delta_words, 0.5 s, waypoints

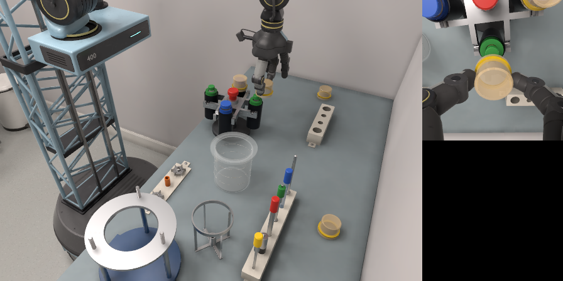R 167 531 896, 0 100 1, 50 -1 86, 41, tips 0 -32 175, 30 100 175, 0 32 178, -30 94 176. Base. Camera 746, 0 65 76, 100 0 0

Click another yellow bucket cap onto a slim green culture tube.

R right 1 tipaway 0 close 14t500528490i500500500m500458482r500500500 B500500500
